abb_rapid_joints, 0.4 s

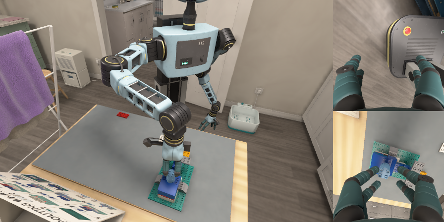R joints 96 50 -100 74 -85 86 52, 559 -336 965, 0 0 -100, -88 48 -1, 37, tips 19 -27 131, 19 26 131, -19 26 131, -19 -26 131. L joints -34 -7 24 69 -154 42 -134, 59 268 468, 0 -18 -98, 0 -98 18, 112, tips 19 66 131, 19 -66 131, -19 -66 131, -19 66 131. Torso joints 701. Base. Camera 876 -520 1499, -70 35 -62, 43 90 3
T_ROB_R: MoveAbsJ [96.4,50.1,-100.3,73.9,-84.9,85.6,52.1], vmax, fine, tool0;
T_ROB_R: g_MoveTo 37.2;
T_ROB_R: Set_thumb [18.6,-27.1,131.3];
T_ROB_R: Set_index [18.6,26.3,131.2];
T_ROB_R: Set_middle [-18.6,26.3,131.2];
T_ROB_R: Set_ring [-18.6,-26.2,131.3];
T_ROB_L: MoveAbsJ [-34.5,-6.9,23.8,68.8,-153.8,41.8,-134.4], vmax, fine, tool0;
T_ROB_L: g_MoveTo 111.7;
T_ROB_L: Set_thumb [18.6,66.1,131.1];
T_ROB_L: Set_index [18.6,-66.1,131.1];
T_ROB_L: Set_middle [-18.6,-66.1,131.1];
T_ROB_L: Set_ring [-18.6,66.1,131.1];
Set_torso [700.6];
Set_base [0.0,0.0,0.0];

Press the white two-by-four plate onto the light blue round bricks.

T_ROB_R: MoveAbsJ [99.8,65.9,-102.8,108.9,-87.5,84.9,76.8], vmax, fine, tool0;
T_ROB_R: g_MoveTo 45.7;
T_ROB_R: Set_thumb [18.8,-31.0,131.1];
T_ROB_R: Set_index [18.6,31.0,131.0];
T_ROB_R: Set_middle [-18.6,31.4,131.1];
T_ROB_R: Set_ring [-18.6,-31.1,131.3];
T_ROB_L: MoveAbsJ [-34.4,-6.9,23.8,68.7,-153.9,41.8,-134.4], vmax, fine, tool0;
T_ROB_L: Set_index [18.6,-66.1,131.0];
T_ROB_L: Set_middle [-18.6,-66.1,131.0];
T_ROB_L: Set_ring [-18.6,66.1,131.0];
